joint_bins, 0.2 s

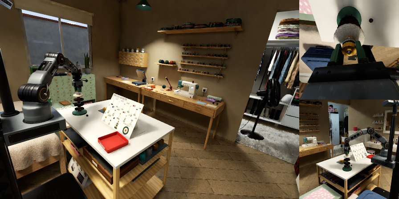R joints -45 45 75 0 61 -152, 454 393 1031, 0 0 -100, 30 -95 0, 35. Torso joints 590. Base. Camera -70 -1037 1428, 72 62 -31, 67 -74 8

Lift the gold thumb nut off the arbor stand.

128 128 128 128 128 128 0 128 128 128 128
